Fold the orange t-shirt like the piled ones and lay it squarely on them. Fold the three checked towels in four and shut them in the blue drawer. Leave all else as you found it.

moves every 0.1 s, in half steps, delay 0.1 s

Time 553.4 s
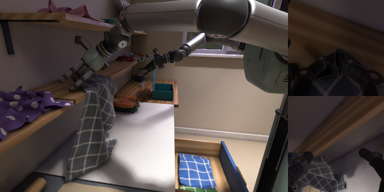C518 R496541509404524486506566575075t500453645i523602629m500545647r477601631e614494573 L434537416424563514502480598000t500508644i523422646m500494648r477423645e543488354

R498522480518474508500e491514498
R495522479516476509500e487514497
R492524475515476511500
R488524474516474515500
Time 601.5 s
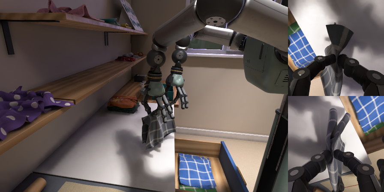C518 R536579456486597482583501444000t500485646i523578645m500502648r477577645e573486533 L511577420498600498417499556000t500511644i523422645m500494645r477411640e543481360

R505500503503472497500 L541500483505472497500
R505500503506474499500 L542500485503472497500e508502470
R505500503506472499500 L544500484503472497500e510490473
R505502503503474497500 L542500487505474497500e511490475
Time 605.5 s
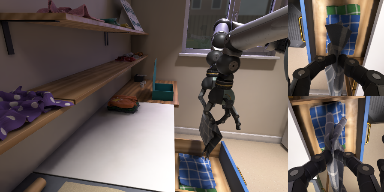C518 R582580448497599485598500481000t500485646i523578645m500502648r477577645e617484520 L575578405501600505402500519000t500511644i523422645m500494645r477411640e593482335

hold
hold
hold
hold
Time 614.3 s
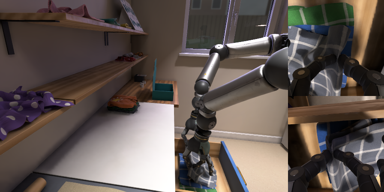C518 R565637451487599490598511481000t500485646i523578645m500502648r477577645e610519505 L557635408491599507402490519000t500511644i523422645m500494645r477411640e586516350

R490518512500500498500 L492518512
R493518514 L493518514
R495516513 L495516513500500498500
R496510511 L497512513
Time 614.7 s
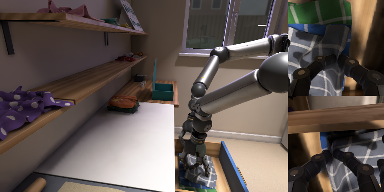C518 R563642453489599490598509481000t500485646i523578645m500502648r477577645e611523503 L555640410492599507402490519000t500511644i523422645m500494645r477411640e586520355

R500506508 L500508508
R501504506 L501502506
hold
hold
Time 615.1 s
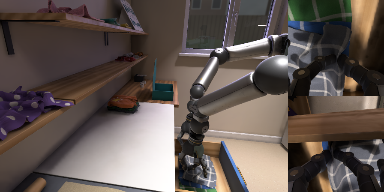C518 R562644455488599490598509481000t500485646i523578645m500502648r477577645e611524503 L554642412493600507402492519000t500511644i523422645m500494645r477411640e586522357

hold
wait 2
L500498500
R502498500500500498500
hold
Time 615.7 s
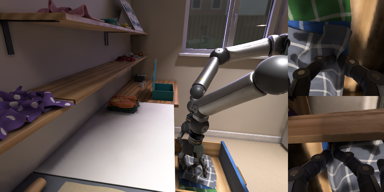C518 R562644455489599490598509481000t500485646i523578645m500502648r477577645e611524503 L554642412493599507402491519000t500511644i523422645m500494645r477411640e586522357

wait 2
Rt500517492m500475484r500501500 Lt500470481m500541467
R502498502t500511494i500506497m500485490r500507497 Lt500479488i500494497m500530479r500496497
Rt500500498i500513493m500504497r500517491 L502498500t500498497i500483491m500506495r500491493
Rt500492499i500518489m500518499r500518489 Lt500511501i500482489m500486501r500492494
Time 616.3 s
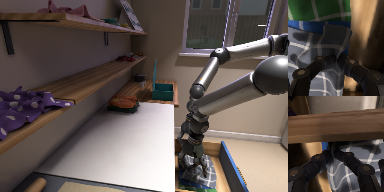C518 R562644455489599490598508481000t500485645i523581643m500503647r477582644e611524503 L554642412493599507402491519000t500511644i523419643m500494645r477410639e586522358

Rt500490500i500515491m500521500r500516488 Lt500514501i500485490m500482501r500491493
Ri500510493r500510492 Lt500514502i500494495m500482503r500493494
Ri500507494m500507501r500507494 Lt500507501i500495496m500492501
Rt500498500 Li500495496
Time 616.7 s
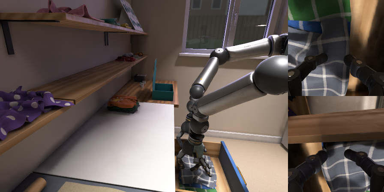C518 R562644455489599490598509481028t500477645i523599633m500522646r477600631e611524503 L554642412493599507402491519028t500523645i523402633m500477647r477400631e586522357

Li500496496m500501500r500496497
Ri500507494
Li500497497r500498498
R502496500i500504496 L502496500
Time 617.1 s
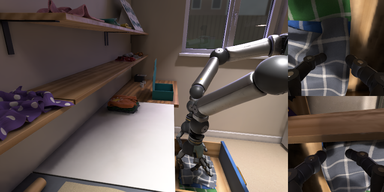C518 R562644455489599490598509481030t500475645i523600631m500523647r477603629e611524503 L554642412493599507402491519029t500525645i523401632m500477647r477398629e586522357

R502494500i500501499 L502494500i500496496
R504490501 L502492502i500496496
R504488501i500503498 L504488501
R504486501 L506484501
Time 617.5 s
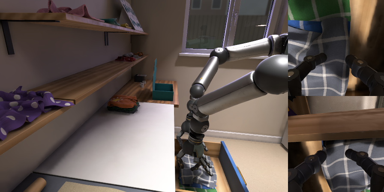C518 R562643455489599490598509481030t500475645i523601631m500523647r477603629e611524503 L554641412492599507402491519029t500525645i523400632m500477647r477398629e586521357

R506480501i500501499 L506480499
R508472498 L508474498
R508464500 L508464498
R510454500 L508452498
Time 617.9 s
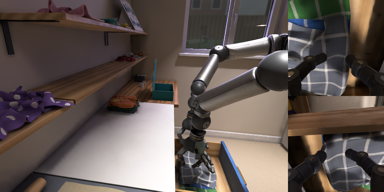C518 R563638455489599490598509481030t500475645i523603629m500523647r477603629e611521505 L555636412492599507402491519029t500525645i523400632m500477647r477398629e586518355

R510444500e497460515 L512444499e498462490
R514442499e499458515 L512442499
R516442497 L514442497
R516446499 L516446497
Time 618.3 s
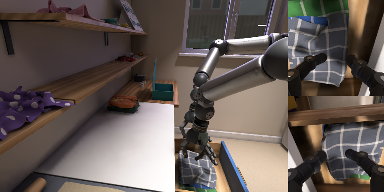C518 R565626454489599490598509481030t500475645i523603629m500523647r477603629e611513509 L557625412492599507402491519029t500525645i523400632m500477647r477398629e585511352

R514454499 L514454497
R510472500 L510472500
hold
hold
